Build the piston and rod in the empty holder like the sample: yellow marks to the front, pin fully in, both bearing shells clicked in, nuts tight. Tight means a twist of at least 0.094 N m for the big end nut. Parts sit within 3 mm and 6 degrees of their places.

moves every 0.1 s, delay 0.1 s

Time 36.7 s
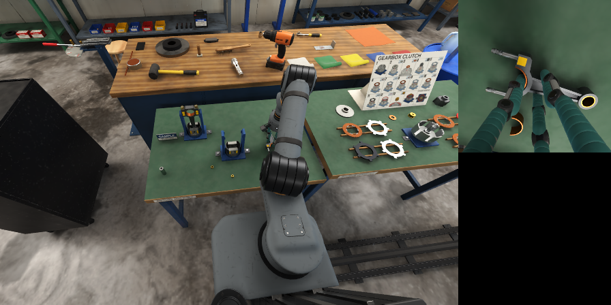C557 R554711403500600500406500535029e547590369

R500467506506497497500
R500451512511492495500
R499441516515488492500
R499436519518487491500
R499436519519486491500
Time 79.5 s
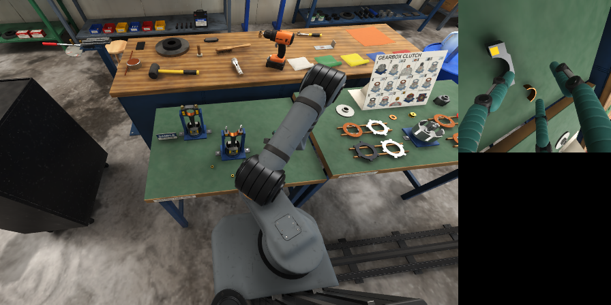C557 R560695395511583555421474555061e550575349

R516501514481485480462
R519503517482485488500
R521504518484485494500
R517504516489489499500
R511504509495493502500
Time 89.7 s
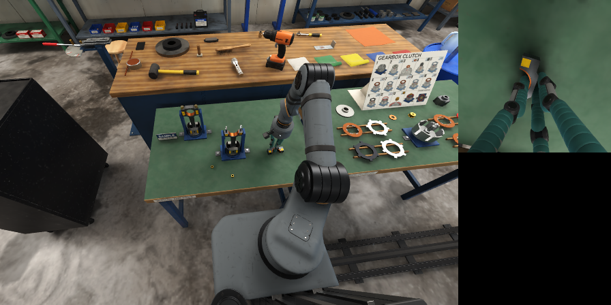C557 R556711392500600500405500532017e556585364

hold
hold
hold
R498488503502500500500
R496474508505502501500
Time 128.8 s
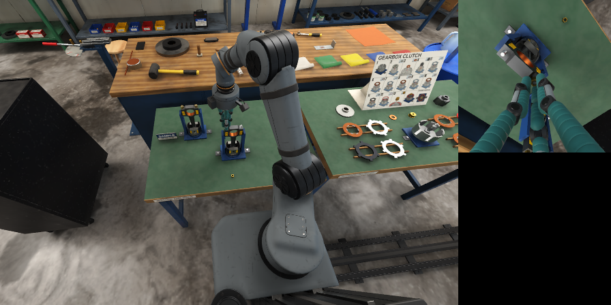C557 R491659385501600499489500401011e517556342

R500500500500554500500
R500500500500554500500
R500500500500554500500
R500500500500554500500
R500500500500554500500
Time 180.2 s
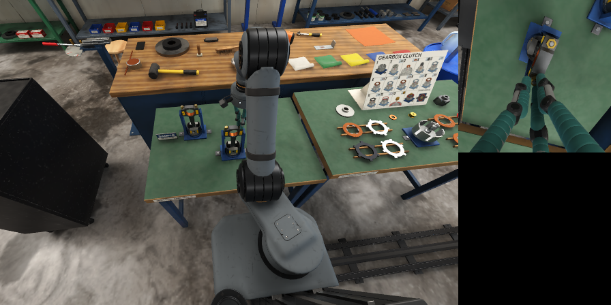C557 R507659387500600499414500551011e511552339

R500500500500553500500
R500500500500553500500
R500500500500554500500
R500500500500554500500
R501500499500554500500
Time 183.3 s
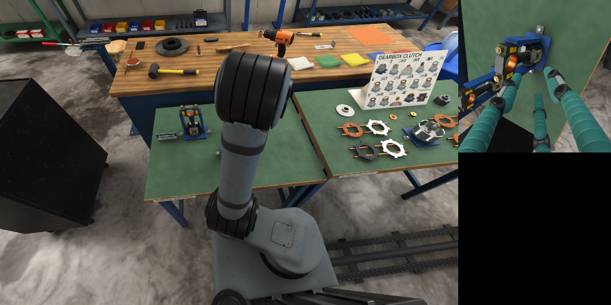C557 R503654360486591540582533453045e503542295

R497495496503513508500
R499498500501506504500
hold
hold
hold
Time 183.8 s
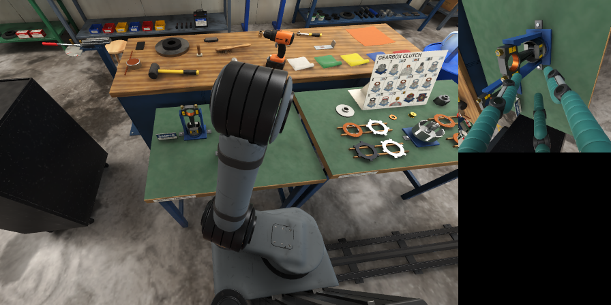C557 R502653359484589544572541444045e502542291

hold
hold
hold
hold
hold
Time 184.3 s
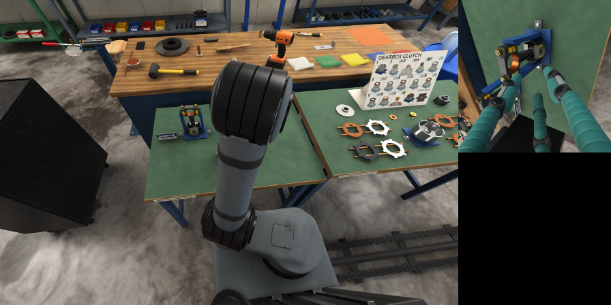C557 R502653359484589544573540444045e502542291

hold
hold
hold
hold
hold
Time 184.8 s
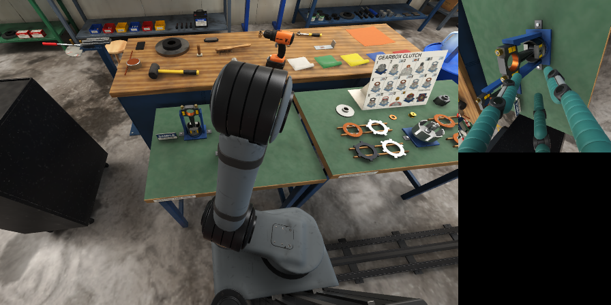C557 R502653359484589544573540444045e502542291

done
